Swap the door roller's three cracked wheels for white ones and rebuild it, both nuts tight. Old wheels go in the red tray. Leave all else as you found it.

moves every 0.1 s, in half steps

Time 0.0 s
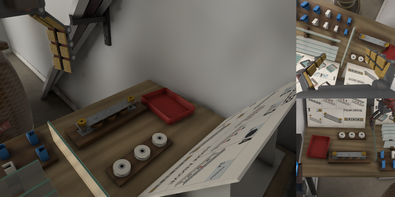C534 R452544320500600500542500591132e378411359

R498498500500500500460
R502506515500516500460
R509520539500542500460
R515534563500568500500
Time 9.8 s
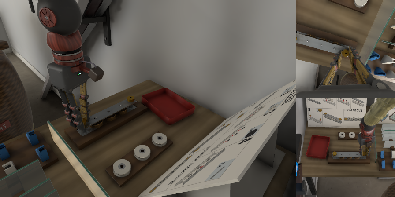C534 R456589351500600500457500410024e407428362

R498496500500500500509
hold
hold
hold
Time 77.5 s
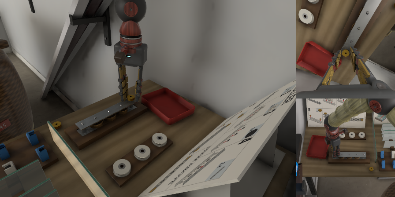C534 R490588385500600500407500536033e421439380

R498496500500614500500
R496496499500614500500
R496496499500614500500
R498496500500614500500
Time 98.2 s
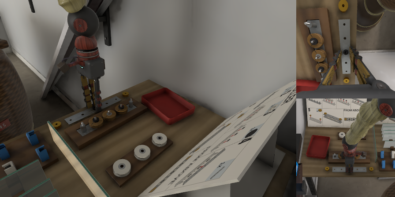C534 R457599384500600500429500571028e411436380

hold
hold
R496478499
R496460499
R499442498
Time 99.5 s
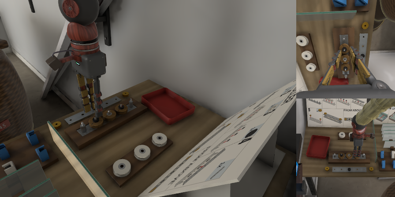C534 R464586360500600501429499571031e406429368

hold
hold
hold
R499510498
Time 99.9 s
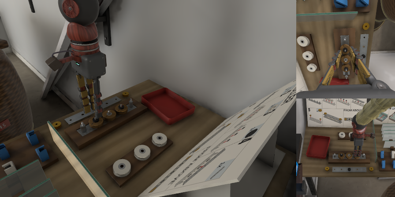C534 R464586360500600500429500571031e406429367

R500522498
R499526498
R498520500
R496512499
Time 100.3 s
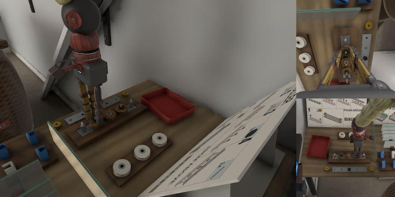C534 R465591359500600500429500571031e409433367

R496504499
hold
hold
R498498500500500500481
hold
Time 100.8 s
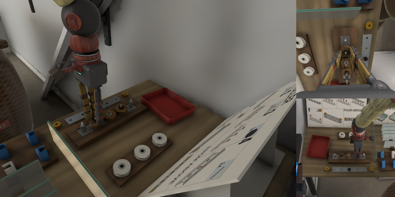C534 R464592359500600500429500571031e410433367

hold
hold
R496496499
hold
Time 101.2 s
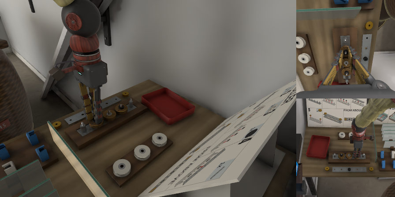C534 R464592359500600500429500571018e410433367

hold
hold
R498498500500500500493
R498496500500500500504
hold
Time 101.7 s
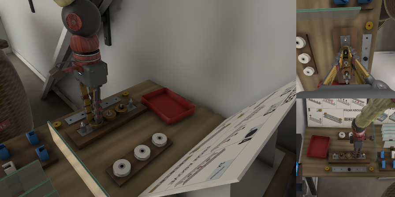C534 R464592359500600500429500571017e410433367

hold
hold
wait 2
R496470499
R493446502
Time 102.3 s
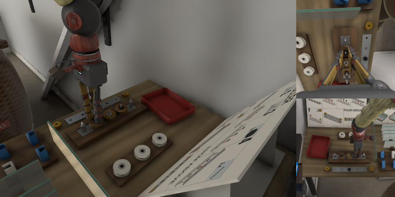C534 R464590359500600500429500571017e409432367

R477450519
R457472541
R443492556
R438506559
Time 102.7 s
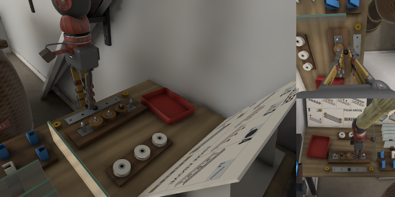C534 R459583365500600500429501571017e400426371

R444532550
R458554535
R479558518
R490550506
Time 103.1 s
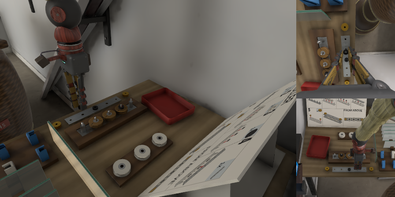C534 R449593375500600500429500571017e403430375

R496532499
R496520499
R498506500
hold
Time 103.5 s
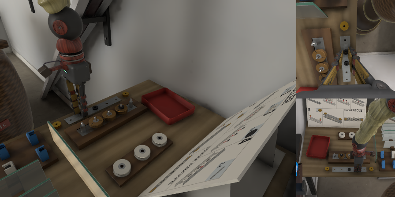C534 R448599375500600500429500571017e407434375

hold
R498498500500500500510
hold
hold
R496496499
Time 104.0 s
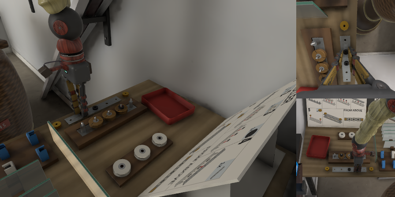C534 R449599375500600500429500571018e407434375

hold
hold
hold
hold
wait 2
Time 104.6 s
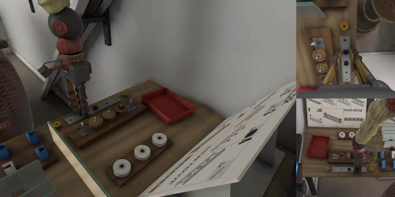C534 R448599375500600500429500571028e407434375

R498480500
R498460500
R498442500
R502438499500500500503
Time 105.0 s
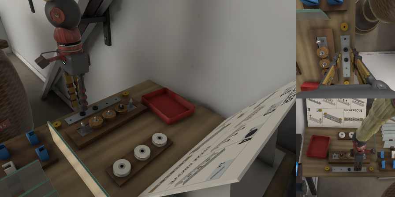C534 R448591375500600500429500571028e402429375

R527450500
R559468502
R583486504
R596496505
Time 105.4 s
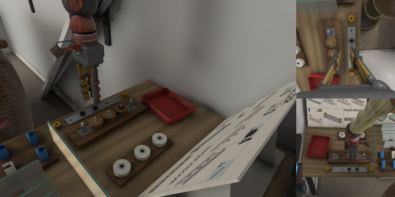C534 R462585376499600500429500571031e403428375

R596500505
R592498504
R571496503
R551496502
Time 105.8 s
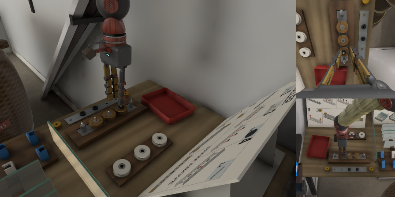C534 R480586377499600500429499571031e414434376

R522498501
hold
R498496500
hold
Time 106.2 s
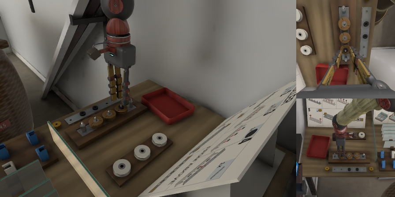C534 R482586377500600500429500571031e416435376

R498498500
R498510500
R498522500
R498526500
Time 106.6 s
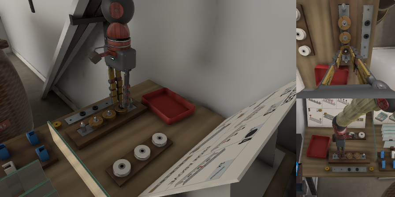C534 R482589377500600500429500571031e417436376

R496520499
R496510499
R496504499
hold
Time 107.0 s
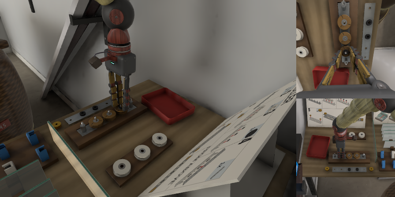C534 R482592377500600500429500571031e419438376

hold
R498496500500500500482
hold
hold
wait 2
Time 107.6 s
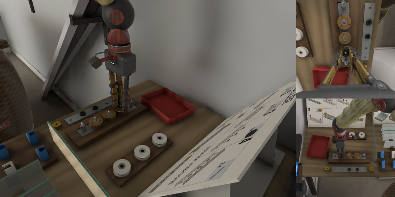C534 R482592377500600500429500571020e419439376

hold
hold
hold
R496496499500500498493
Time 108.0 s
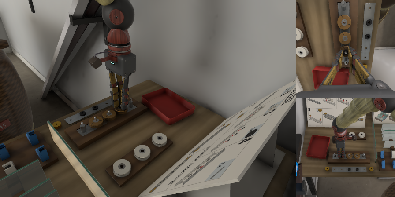C534 R482592377500600500429500571018e419439376

hold
hold
hold
R496498499500500500504
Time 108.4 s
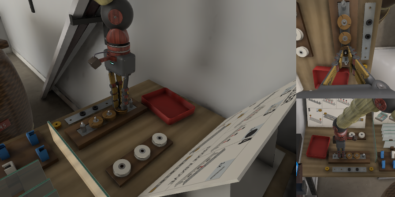C534 R482592377500600500429500571017e419438376

hold
hold
R496470499
R493446502
R471446526
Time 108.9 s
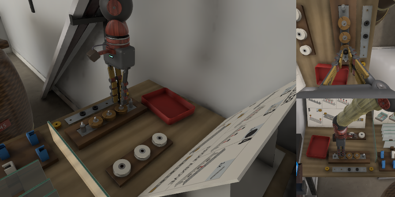C534 R481585378501600500429500571017e415435376

R444474552
R428506569
R430530567
R452554544
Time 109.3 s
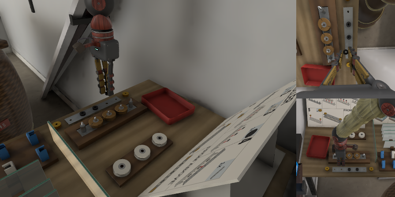C534 R467588392501600499429501571017e409431383

R477568519
R495556503
R499534498
R496510499
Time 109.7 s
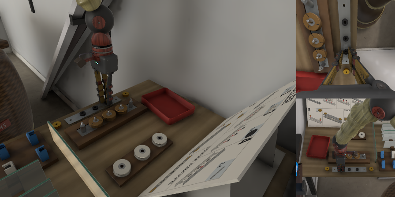C534 R466599393500600500429500571017e415438385

hold
R496496499500500500500
hold
R500498498500500500510
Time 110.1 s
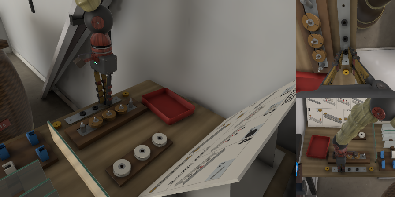C534 R466599393500600500429500571017e415438385

hold
hold
hold
hold
